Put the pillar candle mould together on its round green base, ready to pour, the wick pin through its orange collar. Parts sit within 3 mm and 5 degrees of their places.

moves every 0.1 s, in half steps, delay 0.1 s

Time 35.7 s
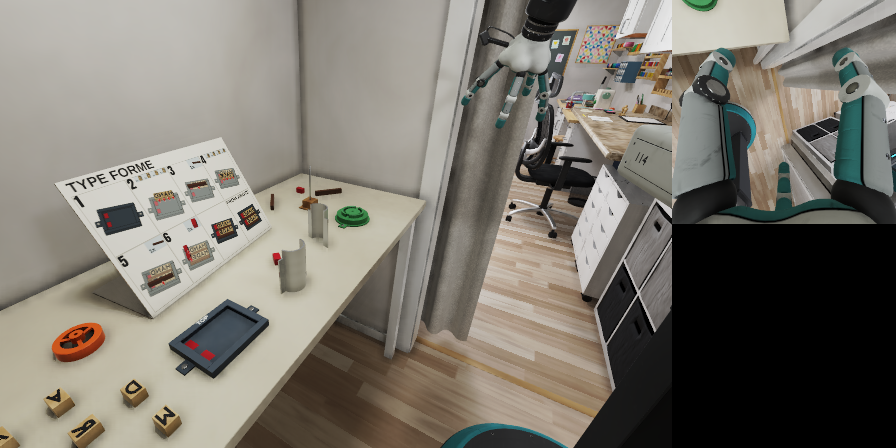C527 R603519451501590543600501494158t500410647i585472647m553573647r447573647l415472647e627402345

hold
B502501500
B508503500
B517505500
B526508499
B533510499
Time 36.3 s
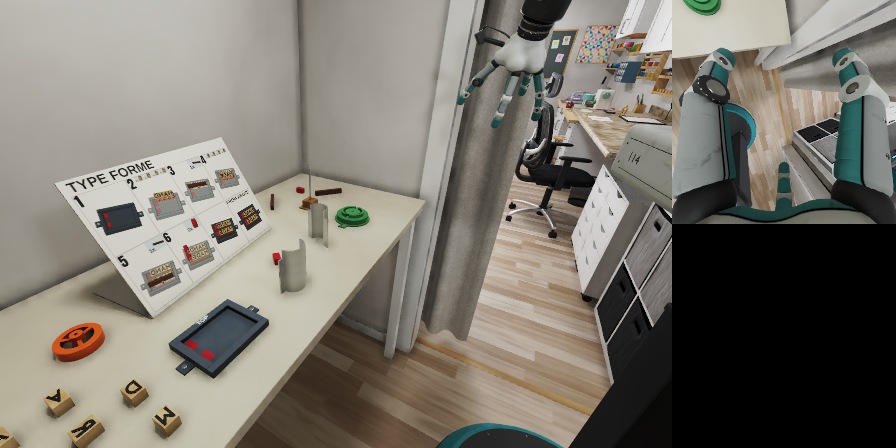C527 R599518451501590544600502494158t500410647i585472647m553573647r447573647l415472647e623402345

B539512499
B545514499
B549515499
B552516499
B554517499
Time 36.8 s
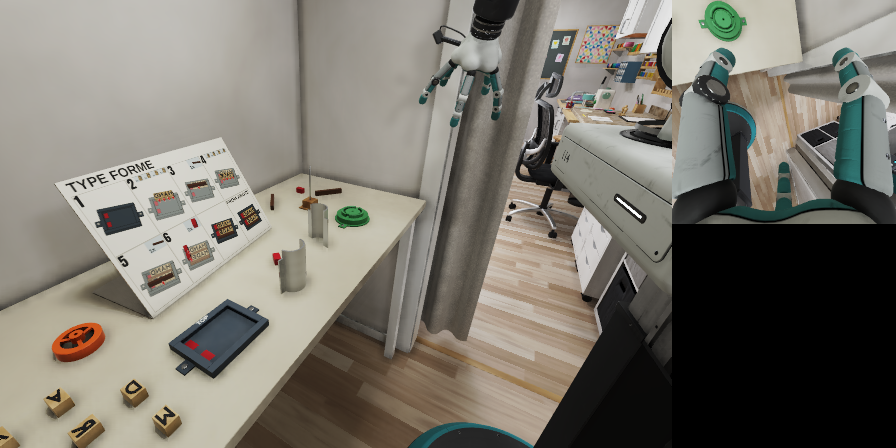C527 R574519452501590543600501494158t500410647i585472647m553573647r447573647l415472647e600402346

B554517499
B552516499
B550515499
B546514499
B541513499
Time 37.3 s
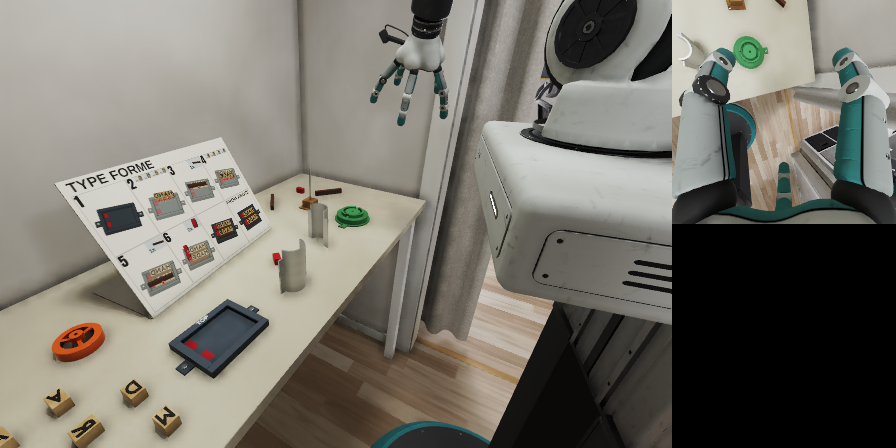C527 R544519453502590543600501494158t500410647i585472647m553573647r447573647l415472647e570402347

B535511500
B528508500
B520506500
B511503499
hold
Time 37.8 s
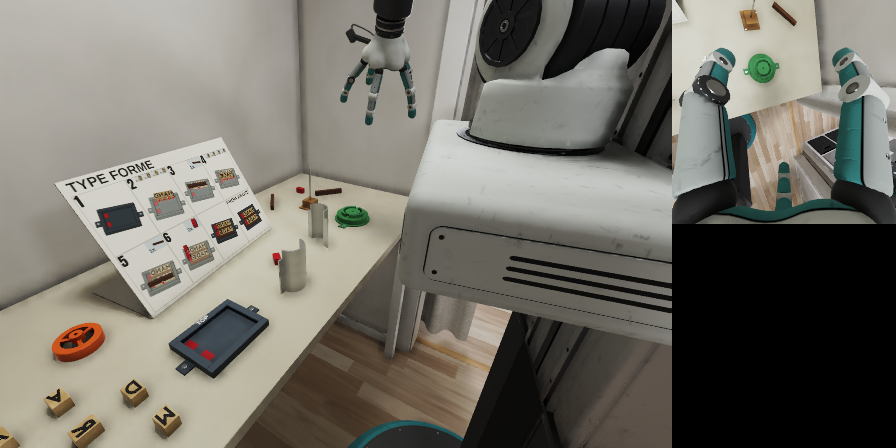C527 R528519453502590543600501494158t500410647i585472647m553573647r447573647l415472647e552402347

hold
hold
hold
R497500501
hold
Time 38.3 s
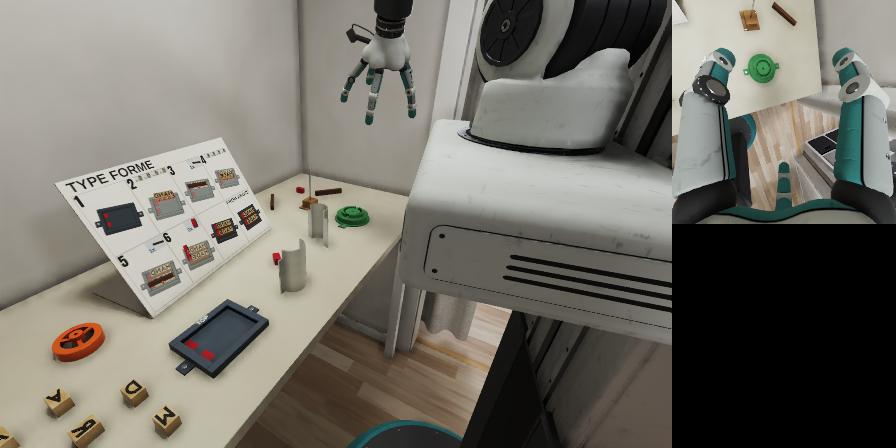C527 R528519453502590543600501493158t500410647i585472647m553573647r447573647l415472647e551402347

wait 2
Ri501500500l499500500
Ri507498497l493498497
Ri514496493l486496493
Ri523493485l477493485
Ri519494487l481494487
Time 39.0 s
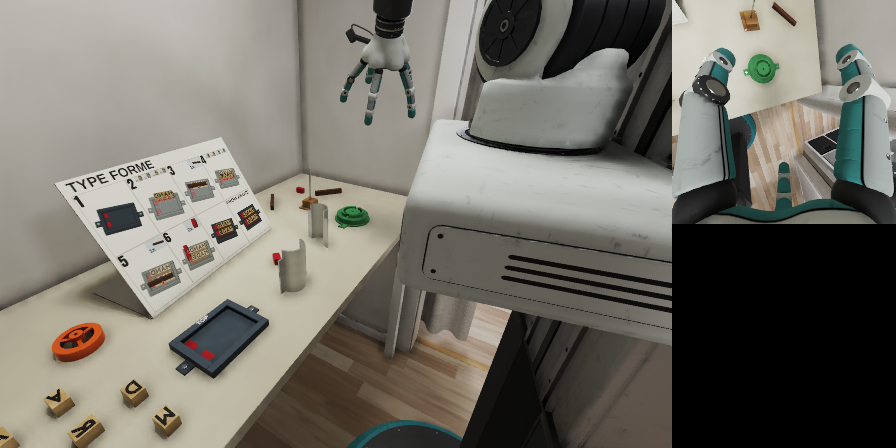C527 R528519454502590543600501493158t500410647i591470644m553573647r447573647l409470644e551402348

Ri513495490l487495490
Ri508497494l492497494
hold
hold
R493506507497500501500t500503500m498498500r502498500
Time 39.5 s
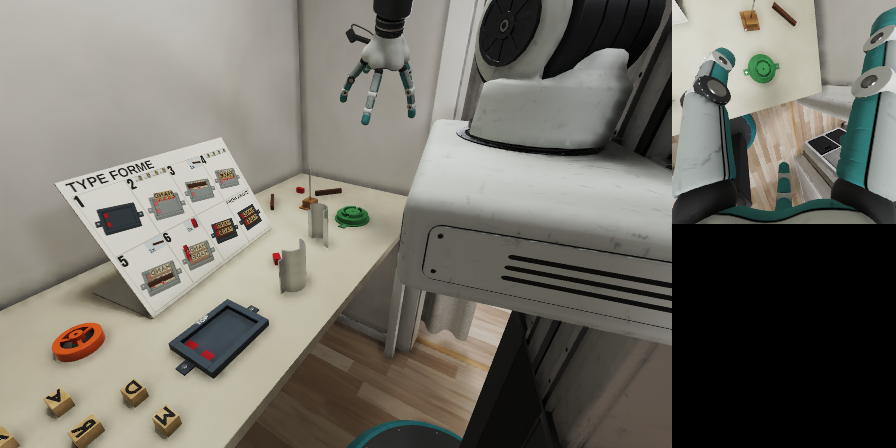C527 R528519454502590543600501493158t500410647i613463629m553573647r447573647l387463629e551402347

R484516516496500499500t500506500m496495500r504495500
R476524525493502500500t500509500m495493500r505493500
R470530531492502502500t500510500m494492500r506492500
R466534537489502502500t500510500m494491500r506491500
R464538539487502501500t500507500m494491500r506491500
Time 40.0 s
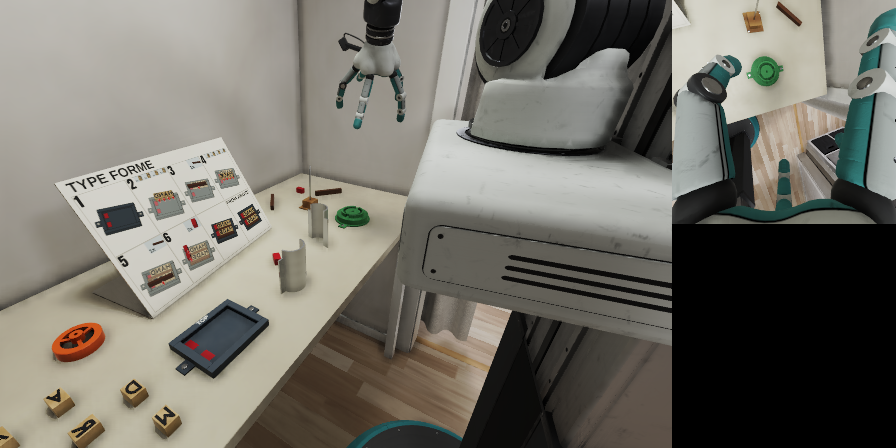C527 R523524458502592539600501492145t500419647i611464631m547565647r453565647l389464631e547404357

R462538539487502501500t500505500m494491500r506491500
R463538538487502501500t500505500m494491500r506491500
R464538536486502503500t500506500m494491500r506491500
R463536538486502503500t500507500m493491500r507491500
R463536538487502501500t500508500m493491500r507491500
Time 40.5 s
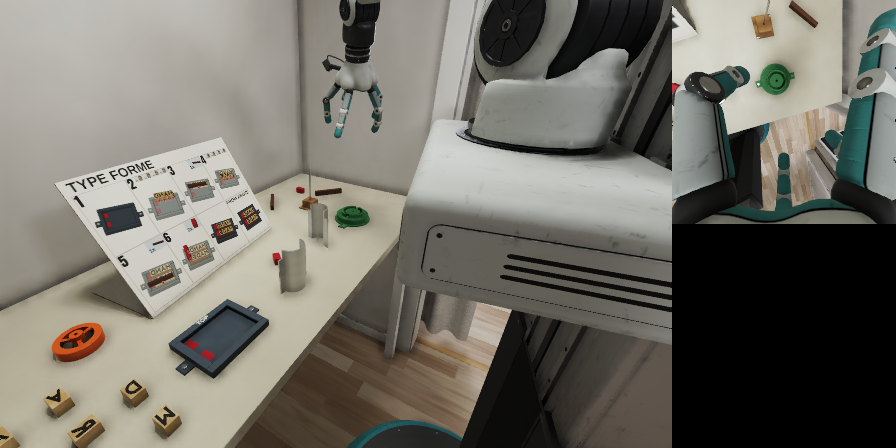C527 R513535469502597526599501490117t500430647i611464631m538552647r462552647l389464631e539412377

R463536538487502501500t500508500m493491500r507491500
R464538536487502501500t500508500m493491500r507491500
R466538537489502502500t500508500m493490500r507490500
R466536537489502502500t500508500m493490500r507490500
R463536538489504502500t500509500m493490500r507490500
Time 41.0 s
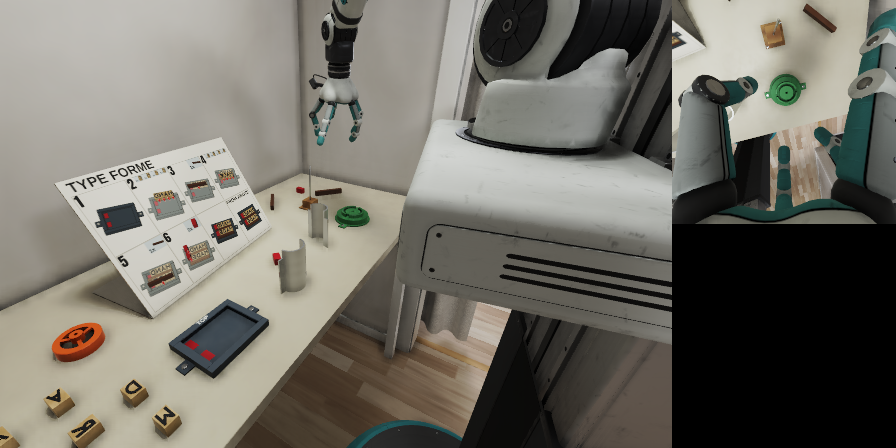C527 R502545479502599513599500488087t500442647i611464631m528539647r472539647l389464631e532424393

R464536536489502502500t500510500m493490500r507490500
R464536536489502502500t500511500m493490500r507490500
R464536536492502502500t500511500m493490500r507490500
R464538536492502502500t500511499m493490499r507490499
R465536534t500511499m493490499r507490499
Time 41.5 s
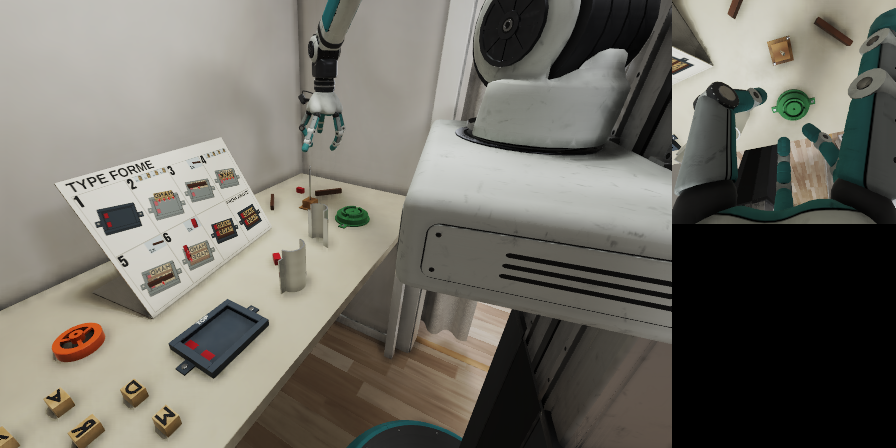C527 R492556490501600502599500485054t500457647i611464631m518525647r482525647l389464631e525442407

R467534531t500512500m496495500r504495500
R471528526t500512500m497496500r503496500
R476522522t500511500m497496500r503496500
R481518518t500511500
R487514513t500501499m498498499r502498499
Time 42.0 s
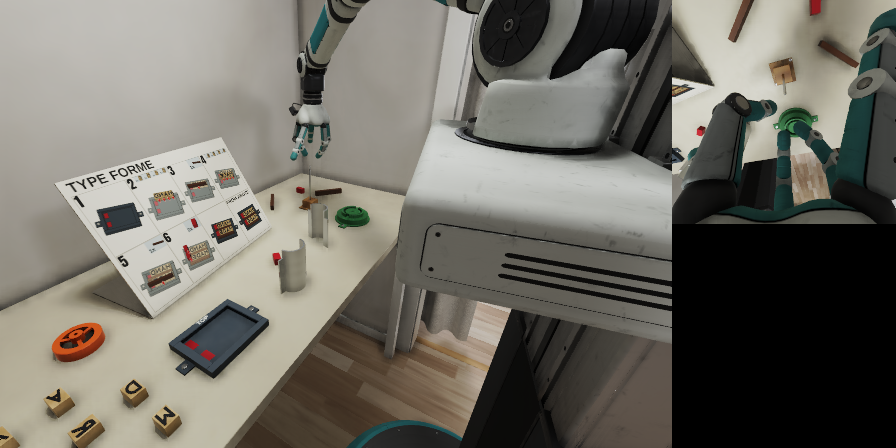C527 R483565499500600500599500485028t500474647i611464631m512516647r488516647l389464631e520458414

R493506507t500505497i500500499m496495497r504495497l500500499
R496500502t500502500i501500498m499500500r501500500l499500498
Rm500501501r500501501
hold
R501498498t500501499m500499499r500499499
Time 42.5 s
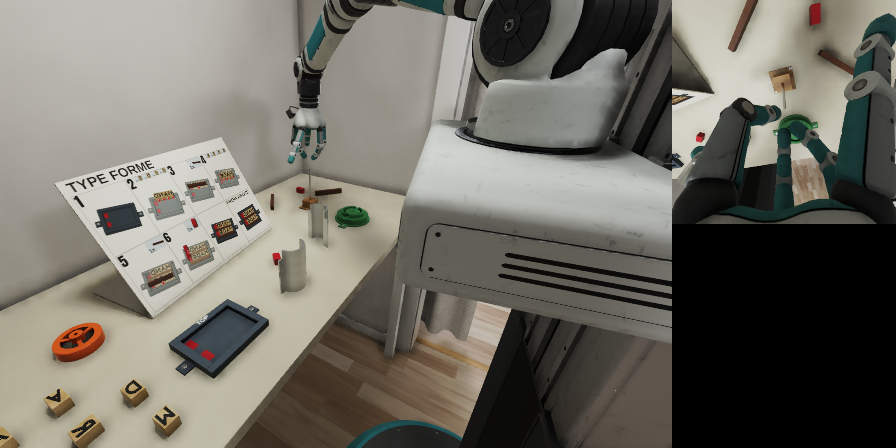C527 R481568501500600500599500485018t500481646i609465633m509513646r491513646l391465633e519463416

Rt500502500i502499498m501500500r499500500l498499498
hold
hold
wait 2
R503496495
R503494495
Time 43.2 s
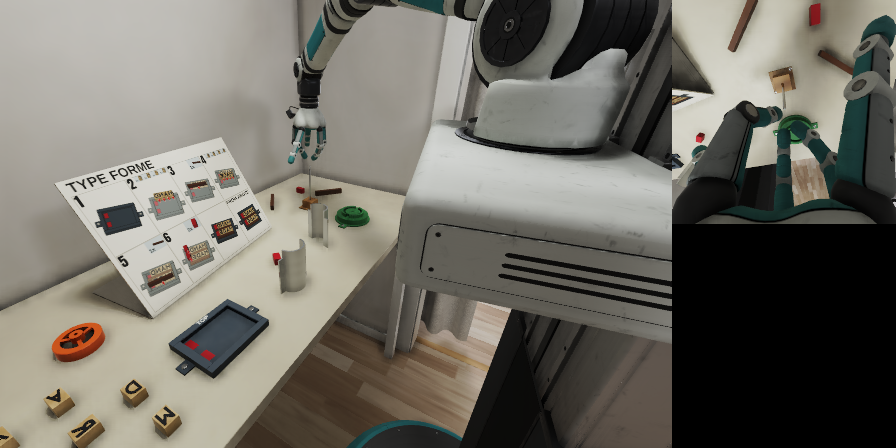C527 R481568501500600500599500485017t500483646i608465634m510513646r490513646l392465634e519464416

hold
hold
hold
R499516497
R500536500
R499542502
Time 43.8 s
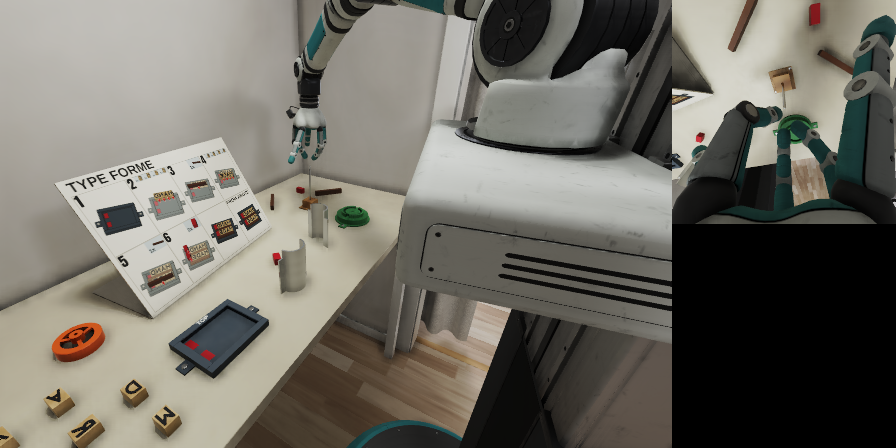C527 R481569501500600500599500485017t500483646i608465634m510513646r490513646l392465634e519464416

R499538502500500500500
R499530497
R501524496
R501516498
R502514497
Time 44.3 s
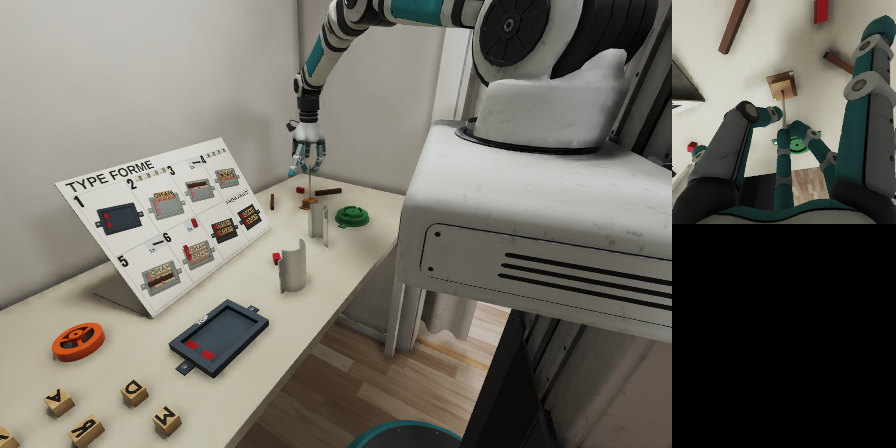C527 R480579501500600500599500485017t500483646i608465634m510513646r490513646l392465634e518472417

hold
hold
hold
R501498498t500503500i505499495m498498500r502498500l495499495
Rt500505500m497496500r503496500
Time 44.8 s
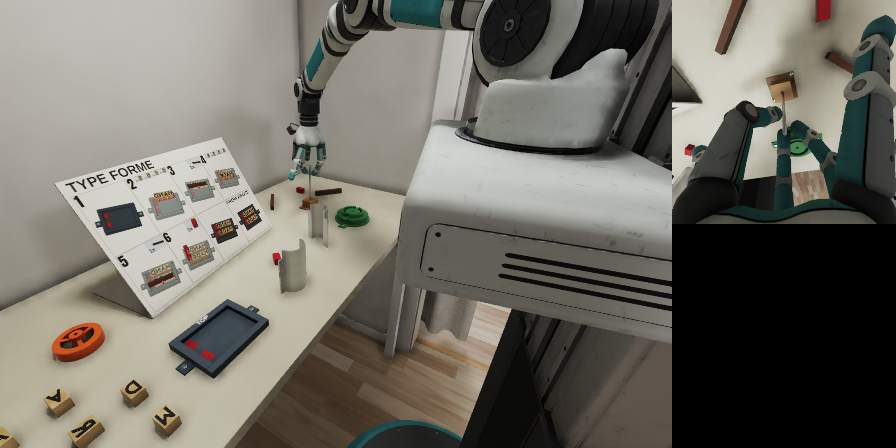C527 R481581501500600500599500485017t500483646i608465634m510513646r490513646l392465634e518473418

hold
Rt500505500m497496500r503496500
Rt500505500i504498496m497496500r503496500l496498496
Rt500505500m497496500r503496500
Rt500505500m496495501r504495501
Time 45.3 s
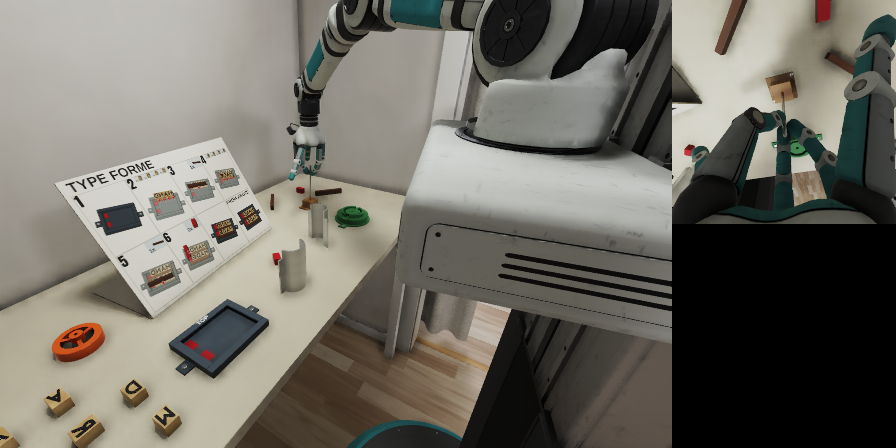C527 R481581501500600500599500485005t500491647i609465633m507509647r493509647l391465633e518473418

Rt500501500m496495502r505494502
Rt500504498i502499498m497497497r503497497l498499498
Rt500504497i499501501m496495494r503496495l501501501
R499492497t500505496i497501502m497496493l503501502
R501480498i497501503l503501503
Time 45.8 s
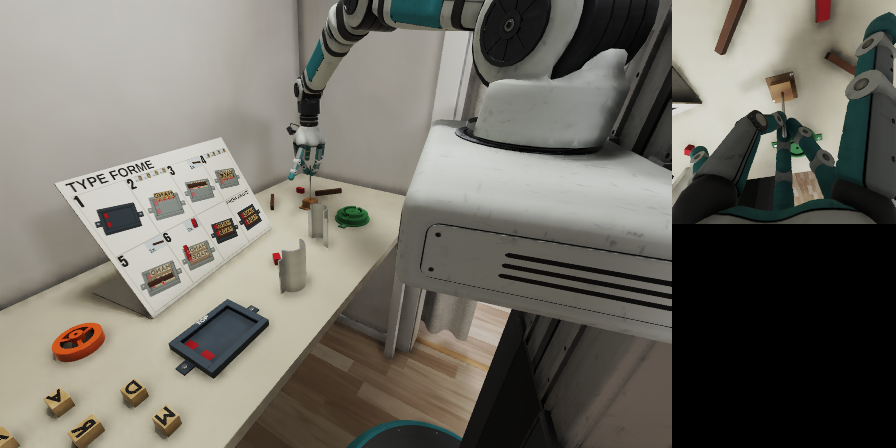C527 R481581501500600500599500485001t500492647i609465633m505507648r494507648l391465633e518473418

R502466497i498501502l502501502
R502456497
R501456498
R501462498
R501474498
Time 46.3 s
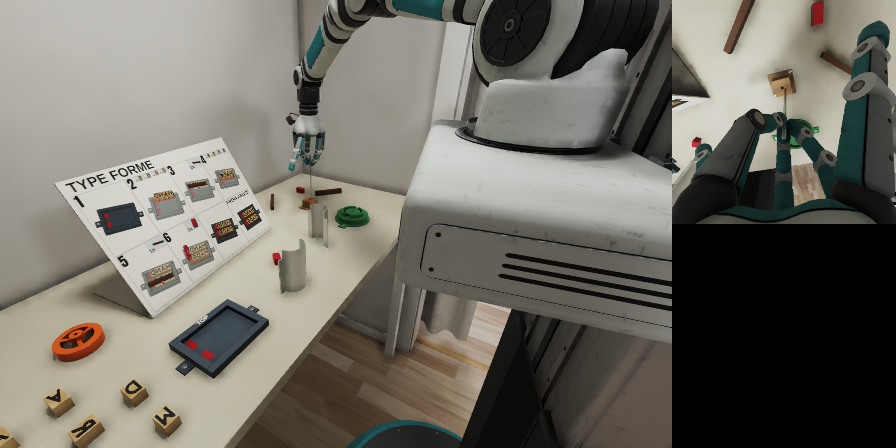C527 R480572502500600500599500485001t500492646i605466636m506507647r494507647l395466636e518468417

R501486498
hold
hold
R522496486t500503499i499500501m498496498r503496497l501500501
R544494470
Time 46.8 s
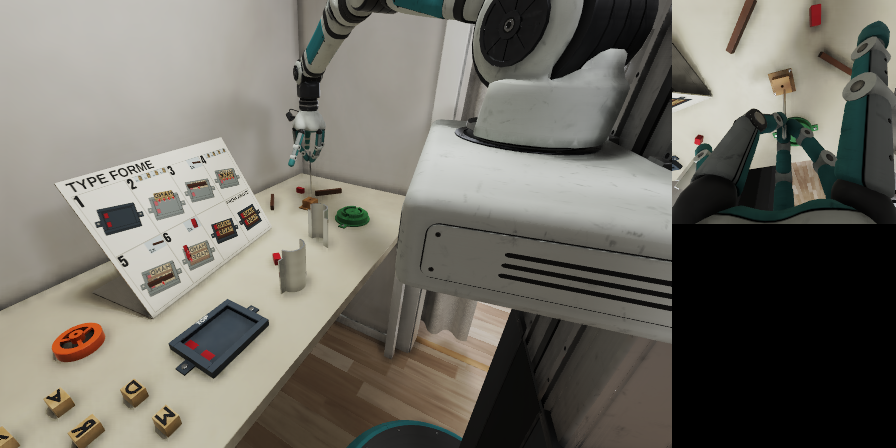C527 R481570501500600500599500485001t500492646i605466636m506507647r494507647l395466636e519466416

R568488456500502500500
R580486448499504502500
R585488444499506502500
R584490446500508500500
R582496449500506500500
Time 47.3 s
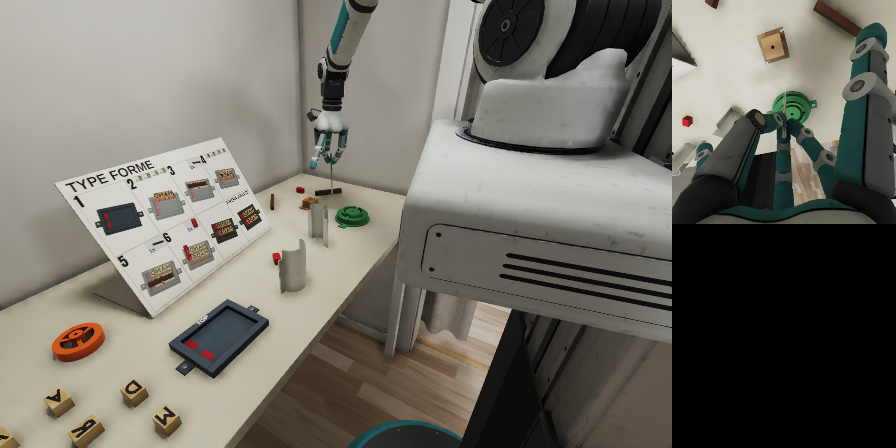C527 R500568489499600500598501481002t500492647i604466637m506507647r495507647l396466637e527448411

R575506452500506500500
R560516461500506500500
R540520472500504500500
R523514484
R510506492
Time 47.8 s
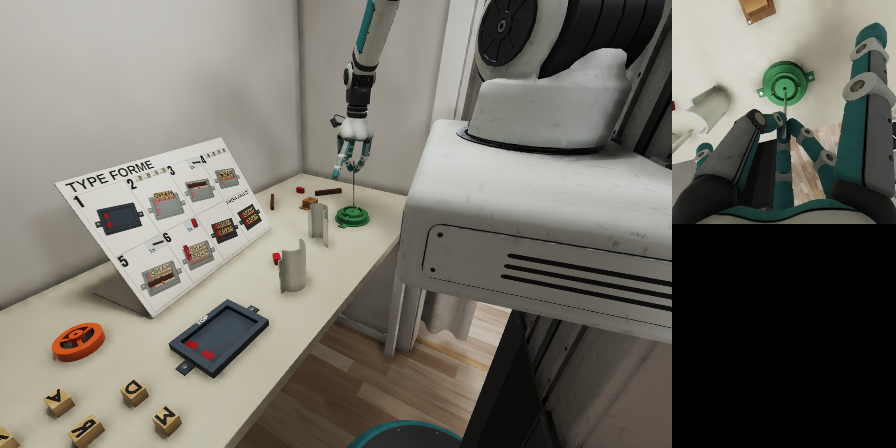C527 R516571479499600500597501477002t500492647i604466637m506507647r495507647l396466637e535438408

R502502497
hold
hold
R502498497
hold
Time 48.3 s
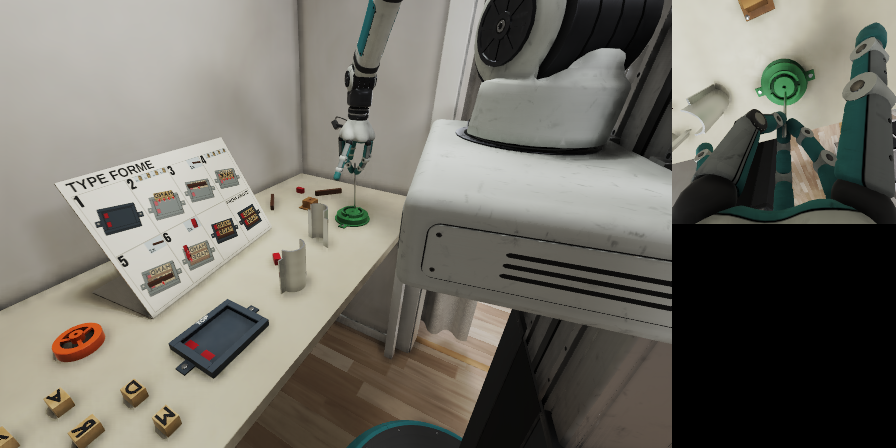C527 R517572479499600500597501477002t500492647i604466637m506507647r495507647l396466637e536438408

hold
hold
R499500497501500503500
R499502497
R501504496502500504500m497495497r502497498
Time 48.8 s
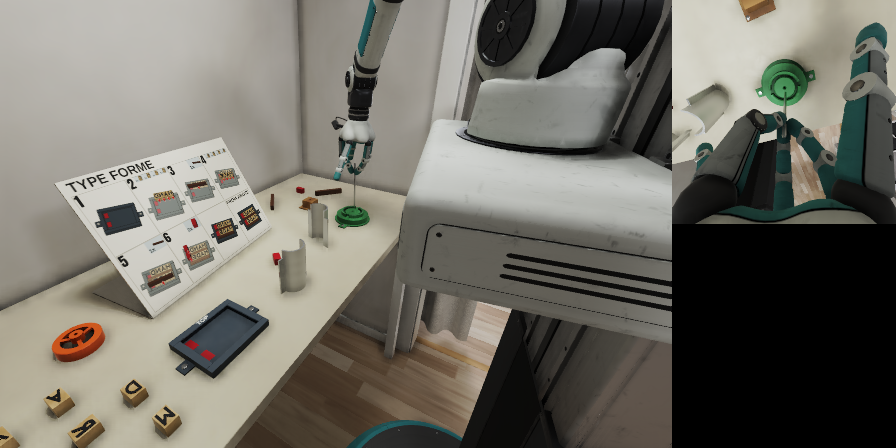C527 R517573479498600500597502477002t500492647i604466637m506507647r495507647l396466637e536439408

R502502497502500504500
R502502497502500504500
R502504497502500504500
R502506497502500504500
R502508497
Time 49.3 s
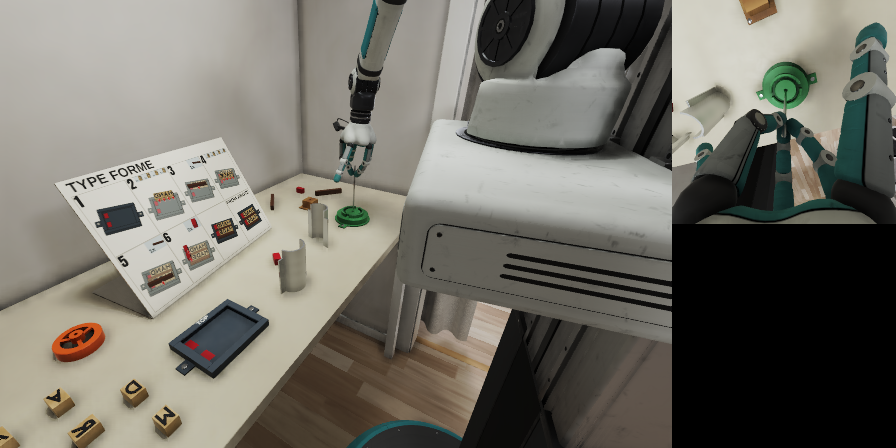C527 R517574479495600502597506477001t500492647i604466637m506507647r494507647l396466637e537439408

R501510498
R499512497
R499514497
R499518497
R502520497
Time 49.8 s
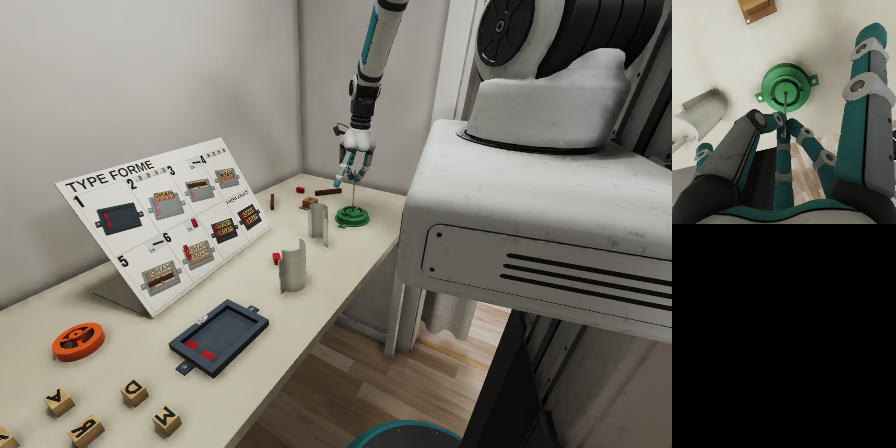C527 R517578479494600502597506477001t500492647i604466637m506507647r494507647l396466637e536441410

R502518497
R501510498
hold
hold
hold
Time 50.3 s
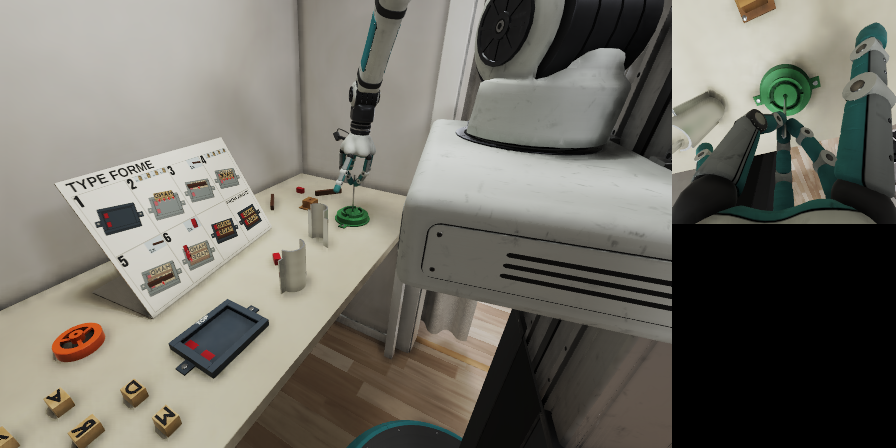C527 R517582479494600502597506477001t500492647i604466637m506507647r494507647l396466637e536443411

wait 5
R499500497t500502499m499498499r501498499
Rt500499500m500499500r500499500
Rm500501500r500501500
Rt500499500m501501500r499501500
Rr499502500
R502498497t500499500m501502500
Rt500495500m503504500r497504500
Rt500492500i504499496m504507500r496507500l496499496
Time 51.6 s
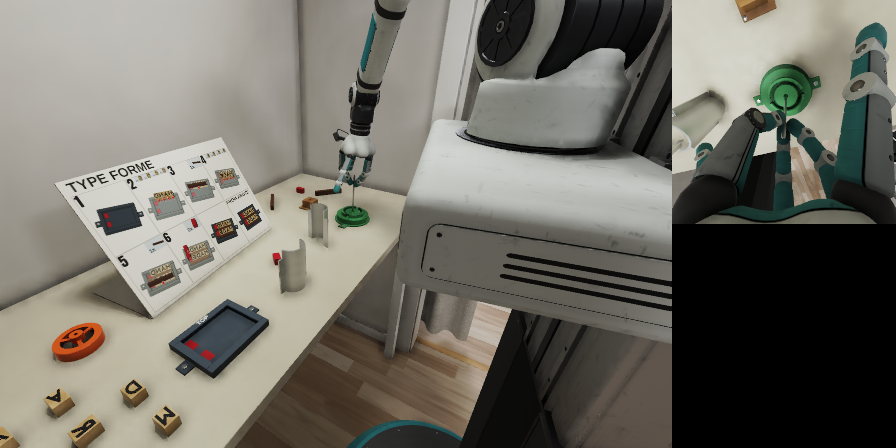C527 R517582479494600502597506477005t500490647i604466637m507508647r493508647l396466637e536443411

Rt500492500i506498495m504507500r496507500l494498495
Ri507498494l493498494
Ri506498495l494498495
hold
hold
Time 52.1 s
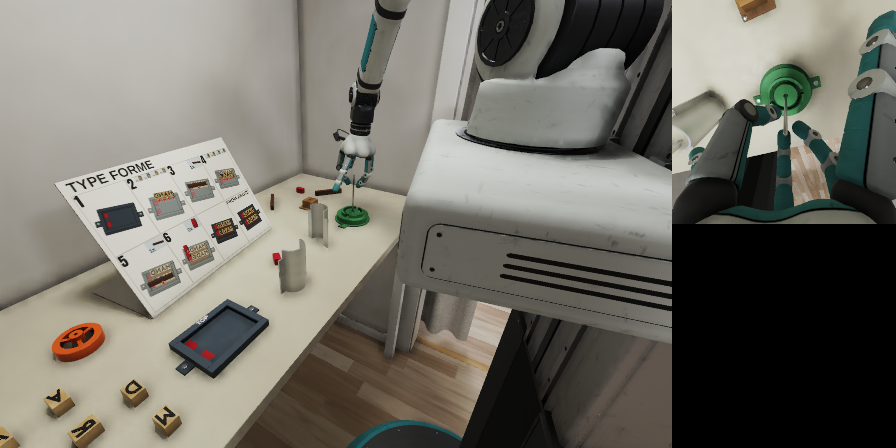C527 R517582479494600502597506477022t500481647i611464631m512516647r489515647l389464631e536443411

hold
R501476498i501500499l499500499
R501452496
R499440490508494498500
R495442482518484495500
R487450465528470494500i502499498l498499498
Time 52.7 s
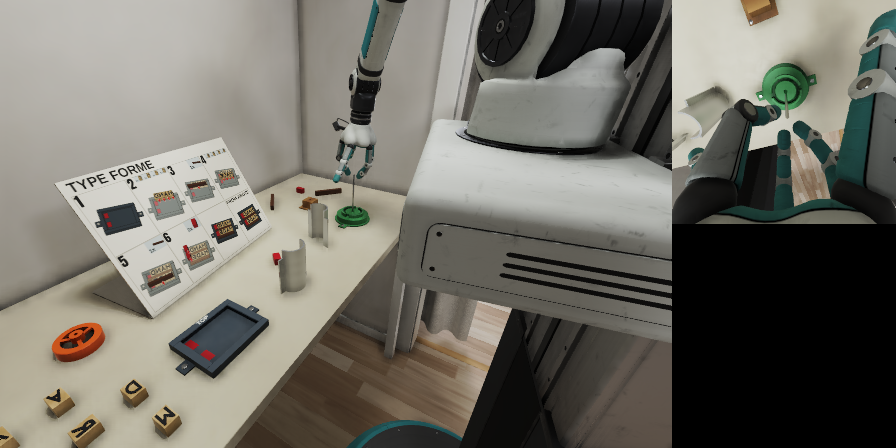C527 R516573478495600506598506481023t500481647i611464631m512516647r489516647l389464631e537437407

R481462449535460494500
R479472441538454497500
R477478437539452499500
R478486435537452503500
R478494435537454503500
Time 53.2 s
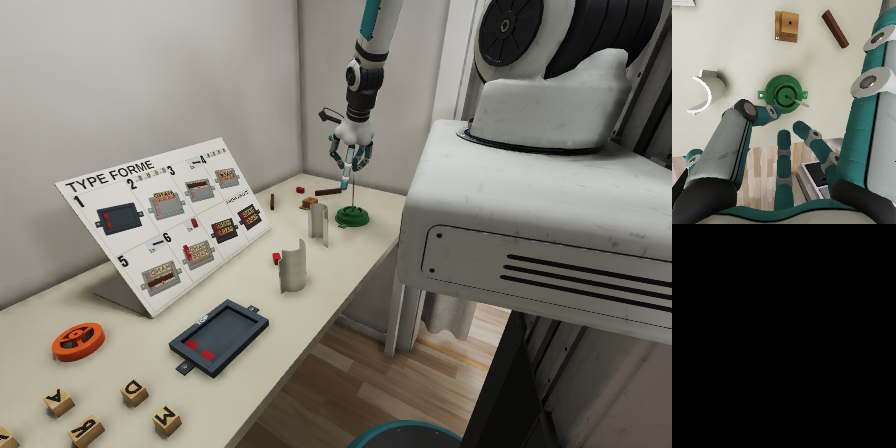C527 R510564465489592537597503522023t500481647i613463629m512516647r489516647l387463629e536422391

R478506432535454504500
R474516430533454508500
R476532438527456513500
R482548447521464516500
R488550463512476515500
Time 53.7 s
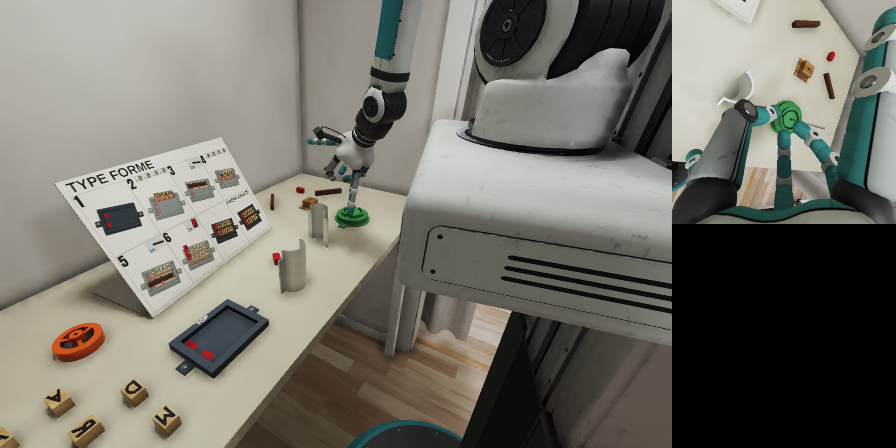C527 R504568448464577553580497560023t500481647i613463629m512516647r489516647l387463629e535420389

R494542479504486512500
R497526491
R501512496501498503500
hold
hold
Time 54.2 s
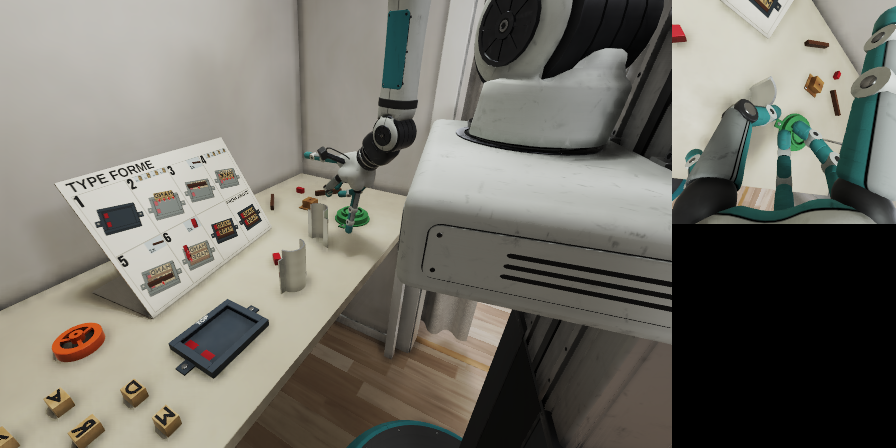C527 R502576444453572552574500567023t500481647i613463629m512516647r489516647l387463629e534430400

hold
R500500500
R498502499
R489514502
R479528506
R475536505
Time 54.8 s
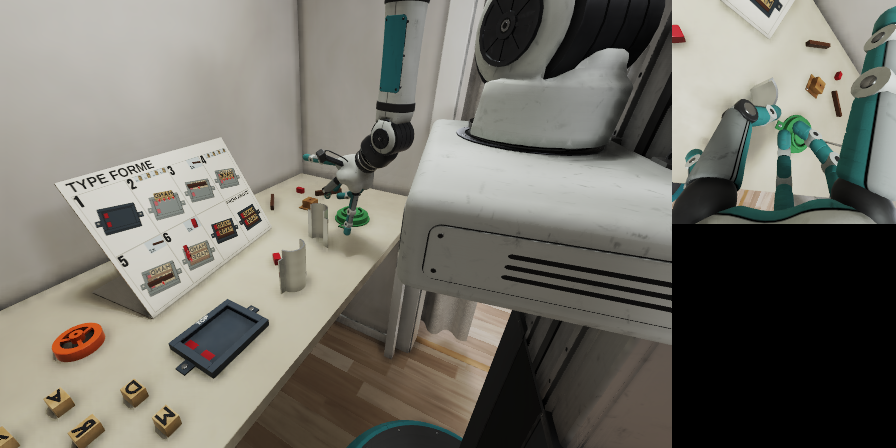C527 R500579444453572552574500567023t500481647i613463629m512516647r489516647l387463629e533431401

R479536503
R487530501
R493524500
R497518498
R498512499
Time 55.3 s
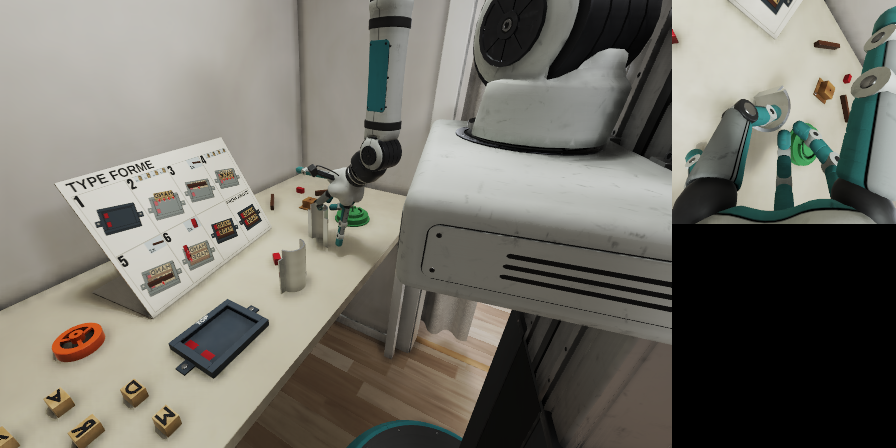C527 R496587445454572551574500567023t500481647i613463629m512516647r489516647l387463629e527440407

R501506498
hold
hold
R501498498t500502500m498498500r501498500
Rt500506500m496495500r503495500
hold
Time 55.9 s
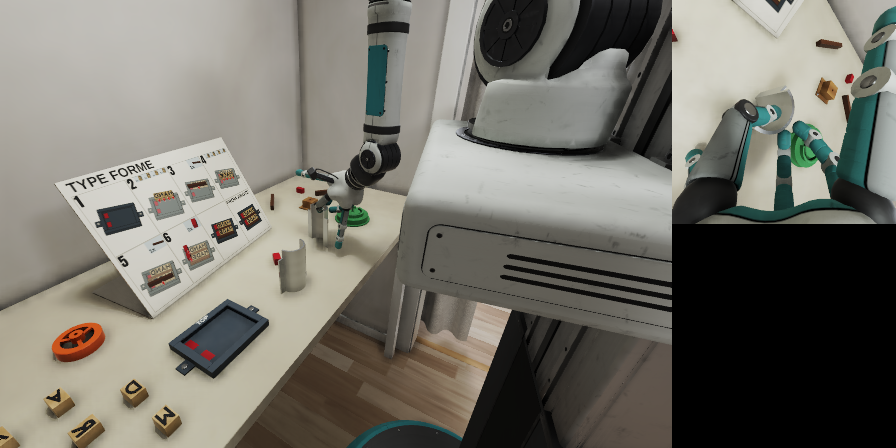C527 R495589445454572551574500567021t500482647i613463629m511515647r489515647l387463629e527442408

Rt500506499m496495499r504495499
Rt500506499m496495499r504495499
Rt500505500m496495500r504495500
Rt500504500m497496500r503496500
Rt500504500m496494501r504495501
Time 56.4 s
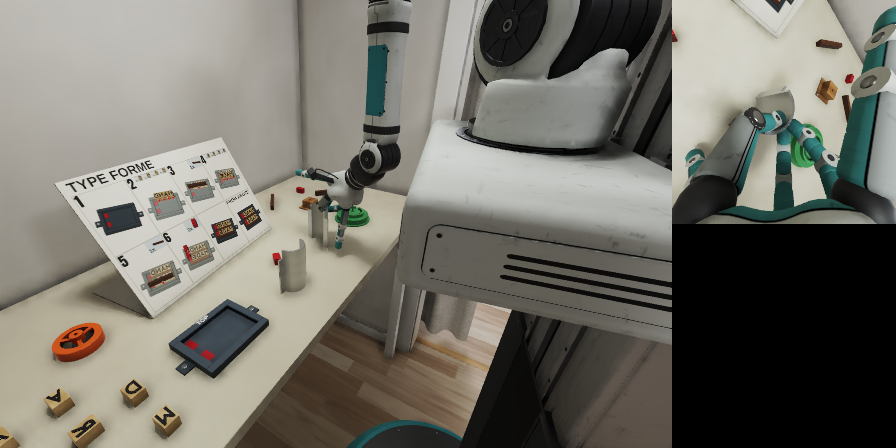C527 R495589445454572551574500567005t500490647i613463629m507509648r493508648l387463629e527442408

Rt500502498m495494500r505494500
Rt500507496i498501502m494494495r506494495l502501502
Rt500511492i495502505m492491490r508491490l505502505
Rt500513492i493502506m491490489r509491489l507502506
Rt500513493i493502506r509489491l507502506
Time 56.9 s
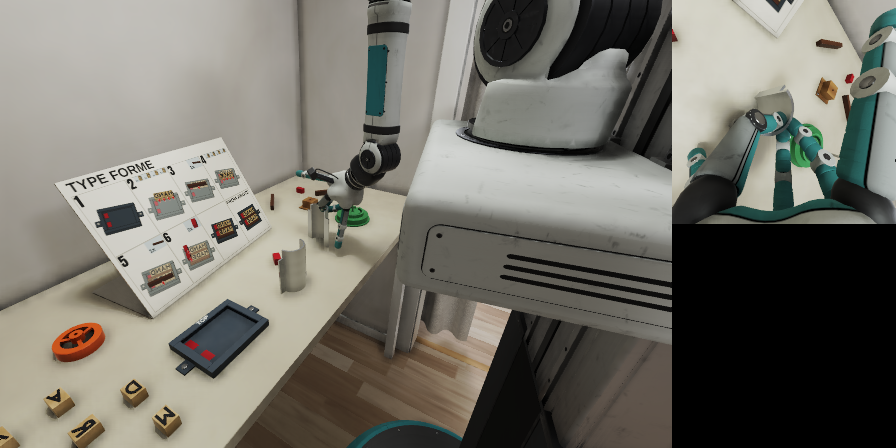C527 R495589445454572551574500567001t500492646i611464631m506506648r494506648l389464631e527442408

R501488498i494502505m491489492r509489492l506502505
R501478498i494502505l506502505
R501470498i494502505l506502505
R501466498
R501466498m490488490
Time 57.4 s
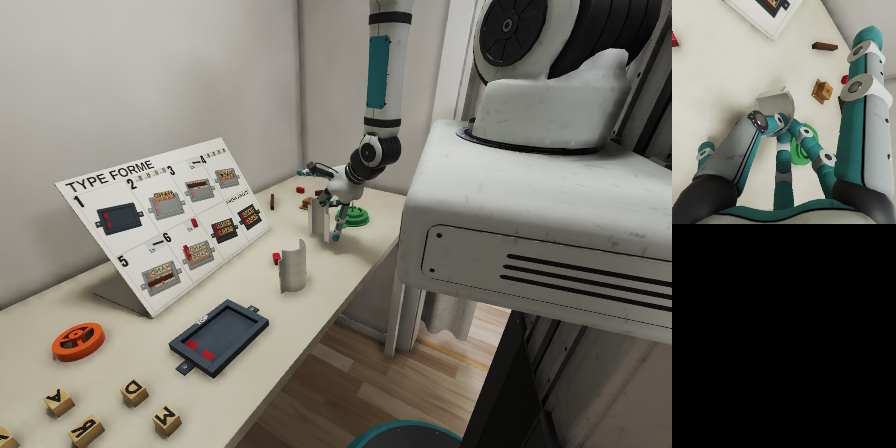C527 R495584445454572552574500567001t500494646i601467639m506507648r494507648l399467639e527439405

R501474498
R501486498
hold
hold
hold
hold
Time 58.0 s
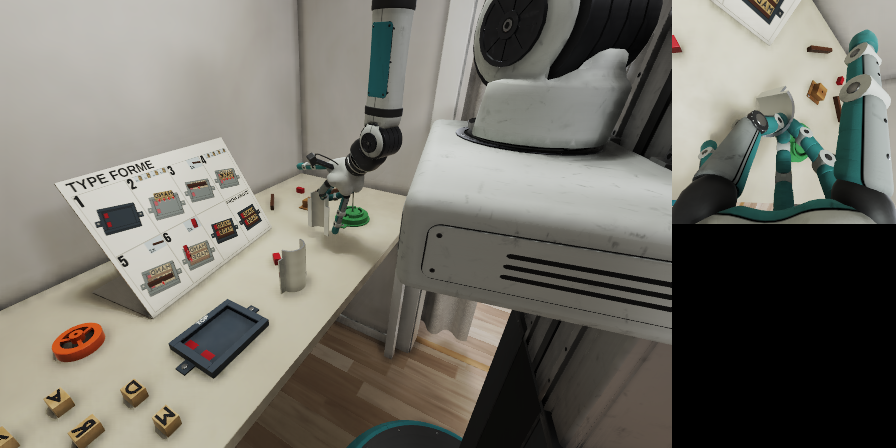C527 R495580445454572551574500567001t500493646i600468640m506507647r494507648l400468640e529434402

R516484506499512502500
R531472516499526502500
R544468520500538500500
R553472521500546500500
R558480522500552500500
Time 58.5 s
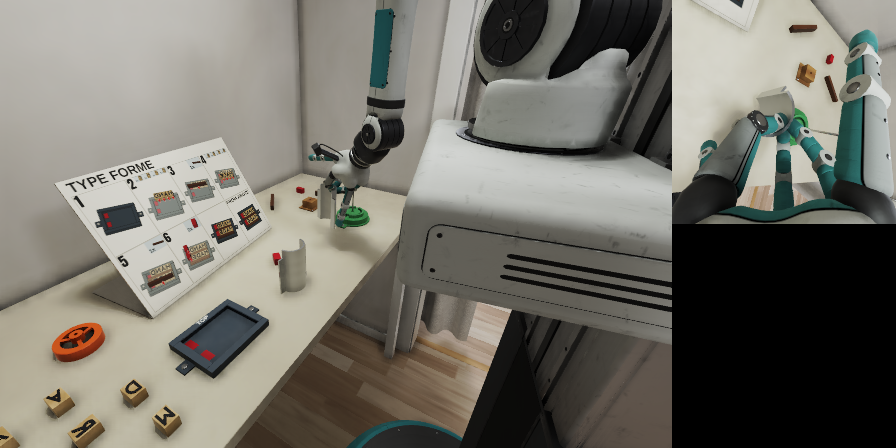C527 R503575449465572560587501550001t500493646i600468640m506507647r494507648l400468640e530430399

R557486523500552500500
R553490526498552499500
R552492527498552499500
R549494531500552500500
R547498531500552500500
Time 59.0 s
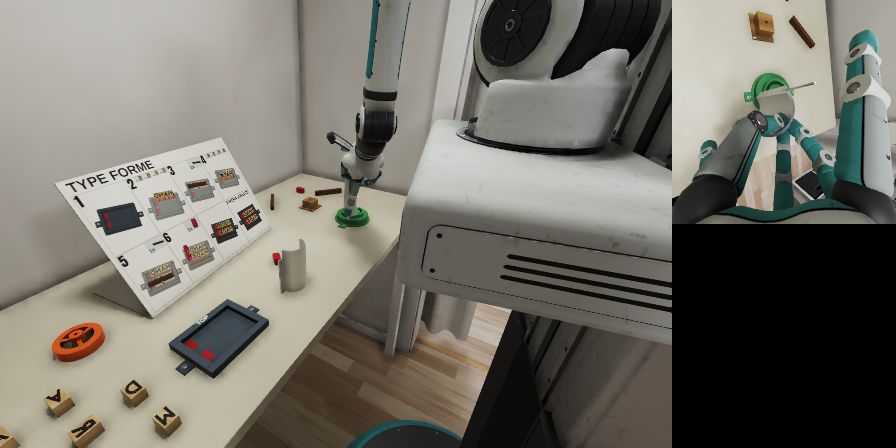C527 R518572457496573568600501504001t500493646i600468640m506507647r494507648l400468640e529427395

R540502537498552499500
R533506541498552499500
R518512545500548500500
R503516545500540500500t500512493m489489491r509489493
R492518538498530499500
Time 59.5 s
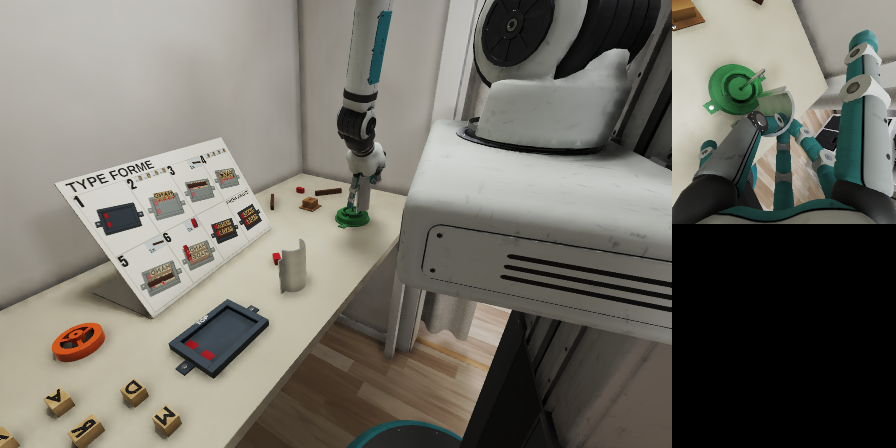C527 R527575468527574562591502459001t500493646i600468640m506507647r494507648l400468640e526431398

R485514526498522499500
R488508514500512500500
R496502507502506501500
R499498502
hold
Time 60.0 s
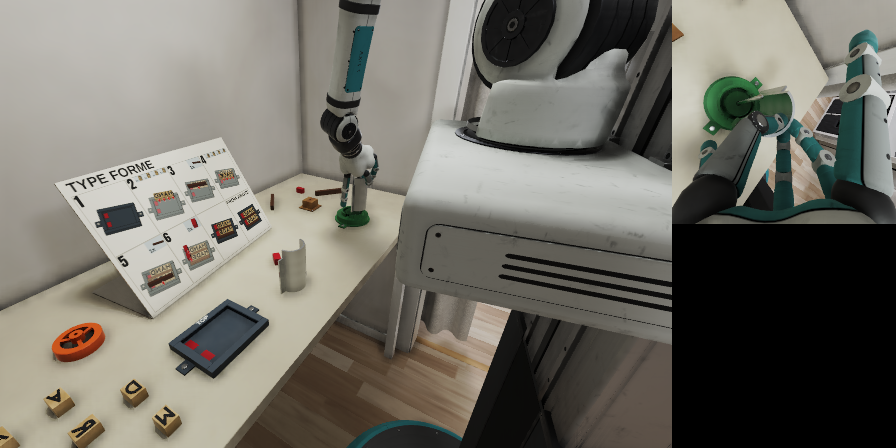C527 R525578473536574557584501446001t500494646i600468640m506507648r494507648l400468640e521438402

hold
hold
R501498498
hold
hold
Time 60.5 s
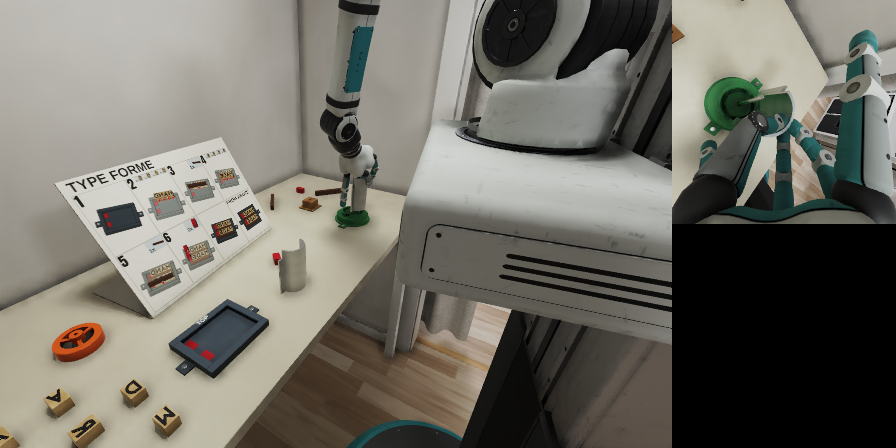C527 R525578473535574557584501446001t500494646i600468640m506507648r494507648l400468640e521438402

R496500499498500499500
R492502502497500501500
R491504503497502501500
R492504504496502499500
R493506503
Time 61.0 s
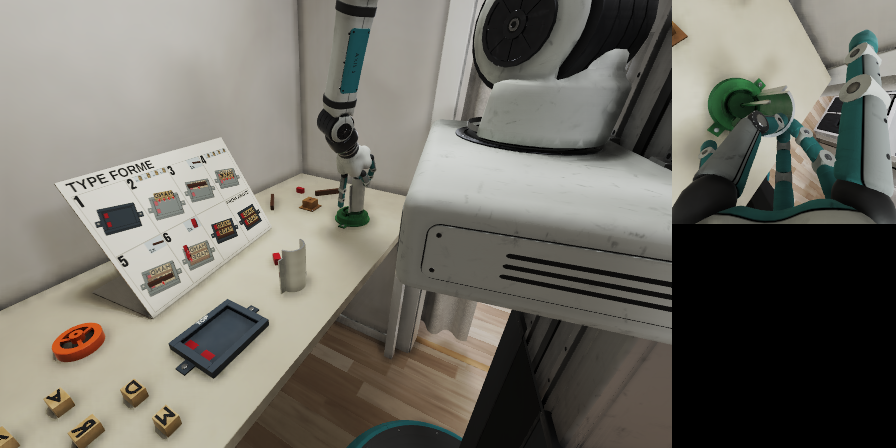C527 R523579474536575555584500445001t500494646i600468640m506507648r494507648l400468640e520439402

R494508501497500501500
R498510499
R501510498
R501510498
R501508498
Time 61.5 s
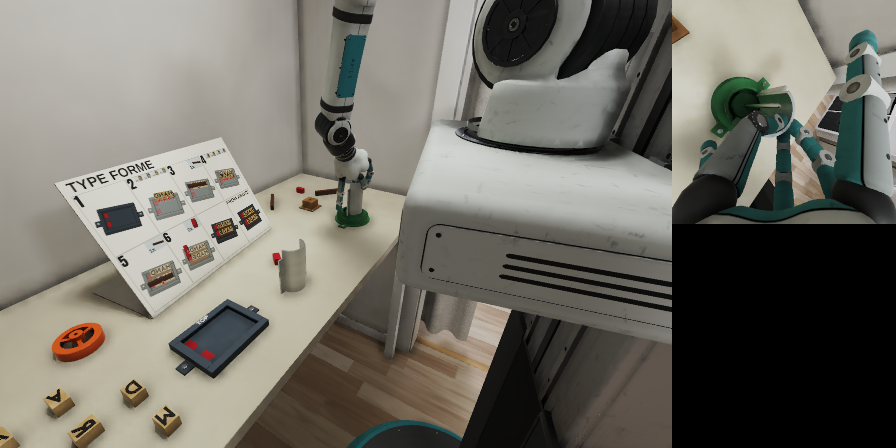C527 R522582475536576554584499445001t500494646i600468640m506507648r494507648l400468640e519441404

R501508498
R501508498
hold
hold
hold
R502502497t500506496m494494495r505495496
